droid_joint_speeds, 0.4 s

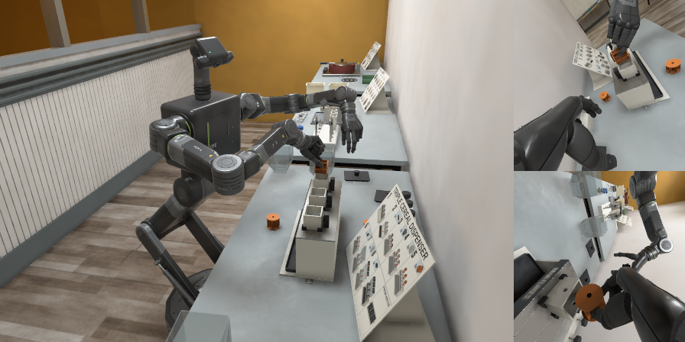R joints 84 13 -79 106 60 -52 -28, 437 160 262, 62 23 -75, -35 94 0, 4, tips 15 32 124, 16 59 125, 7 45 63, -10 43 56, -22 42 51. L joints 42 77 -24 98 105 -76 -36, 438 403 252, 0 -2 -100, -64 77 -1, 79, tips 15 0 124, 23 -94 126, 6 -94 126, -9 -40 67, -22 -39 60. Torso joints 260. Base. Camera 1033 -1081 831, -54 74 -40, 82 57 -4

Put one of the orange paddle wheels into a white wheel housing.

[-0.06, 0.04, -0.01, 0.06, -0.14, 0.08, 0.00, 1.00, 0.000, 0.000, 0.000, 0.000, 0.000, 0.000, 0.000, 0.000, 0.000, 0.000, 0.000, 0.000, 0.000, 0.000, 0.000, 0.00, 0.00, 0.00, 0.00, 0.00, 0.00, 0.00, 0.17, 0.000, 0.000, 0.000, 0.000, 0.000, 0.000, 0.000, 0.000, 0.000, 0.000, 0.000, 0.000, 0.000, 0.000, 0.000, 0.000, 0.000, 0.000, 0.000]
